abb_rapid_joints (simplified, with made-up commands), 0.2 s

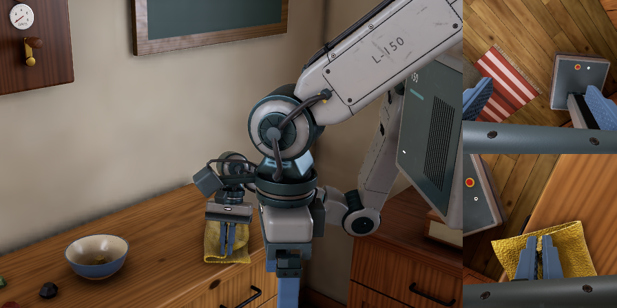R joints 8 15 109 -148 110 -65, 492 -266 30, 7 26 -96, 97 -23 1, 5. L joints -18 144 122 131 -48 25, 450 379 351, 0 0 -100, 0 -100 0, 110. Torso joints 821. Camera 533 936 730, -4 -94 -35, -100 4 1
T_ROB_R: MoveAbsJ [7.8,14.9,108.9,-147.9,109.6,-65.5], v10, fine, tool0;
T_ROB_R: g_MoveTo 5.1;
T_ROB_L: MoveAbsJ [-17.7,144.1,122.1,131.3,-48.1,24.8], v10, fine, tool0;
T_ROB_L: g_MoveTo 110.0;
Set_torso [821.2];

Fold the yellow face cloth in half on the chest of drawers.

T_ROB_R: MoveAbsJ [7.7,14.7,108.6,-147.8,109.6,-66.5], v20, fine, tool0;
T_ROB_R: g_MoveTo 17.1;
